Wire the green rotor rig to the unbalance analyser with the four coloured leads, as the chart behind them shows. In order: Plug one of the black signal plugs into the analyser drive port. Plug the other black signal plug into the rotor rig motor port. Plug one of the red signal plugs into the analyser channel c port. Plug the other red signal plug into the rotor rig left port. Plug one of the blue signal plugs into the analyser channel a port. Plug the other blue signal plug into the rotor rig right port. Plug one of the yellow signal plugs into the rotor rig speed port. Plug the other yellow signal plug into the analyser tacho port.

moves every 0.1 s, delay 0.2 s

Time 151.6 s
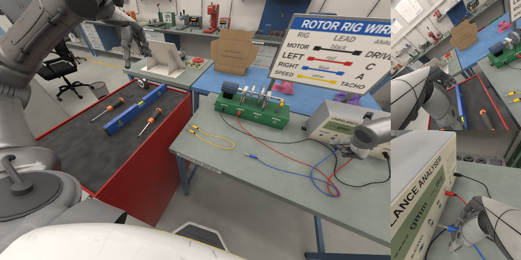C547 R669632341492582556582538456001t518538622i519562623m507549568r489546560e654549243 L450545379500600500473500404104t509510633i525388635m506387635r489387631e376544320

R502499506t500511496
R502498505t500511496
R501498503t500511496
Rt500511496i502491496
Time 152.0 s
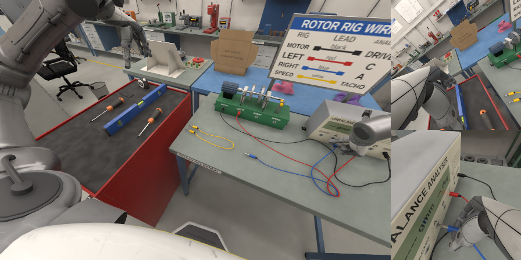C547 R671632345492582556582538457001t518538623i519562623m507548568r489546560e653551246 L450545379500600500473500404104t509510633i525388635m506387635r489387631e376544320

Rt500511496
Rt500510496
Rt500510496
R500499500t500512496i501489495
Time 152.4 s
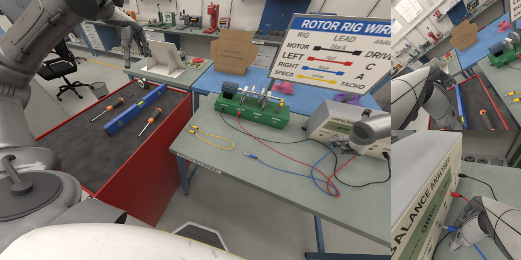C547 R671631345492582557582538457001t518538623i520562623m507548568r489546560e653551247 L450545379500600500473500404104t509510633i525388635m506387635r489387631e376544320

R501499502t500513495i501488494
R502499505t500514495i502487494
R503499505t500514495
R502499504t501515494i503486493
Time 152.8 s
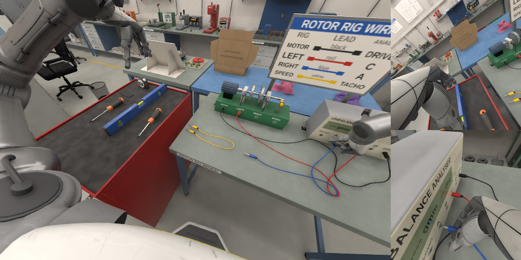C547 R672632346492582557582538457001t518538622i519562623m507548568r489546560e653551247 L450545379500600500473500404104t509510633i525388635m506387635r489387631e376544320

R501499504t501518493i503483491
R501499503t502521491i504481489
R501499503t502524489i503479486
R501498503t502526487i503476484
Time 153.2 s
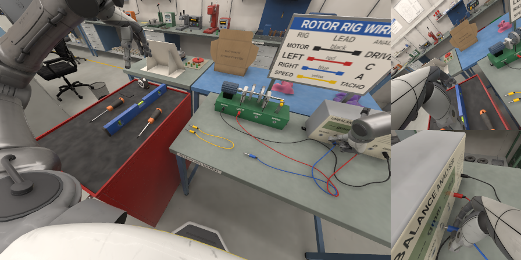C547 R672632348492582556582538457000t518539622i522561623m507548568r489546560e652552249 L450545379500600500473500404104t509510633i525388635m506387635r489387631e376544320

R501499503t503529486i506475483
R501499503t503528486
R502499505t503528486
R503499507t503528486
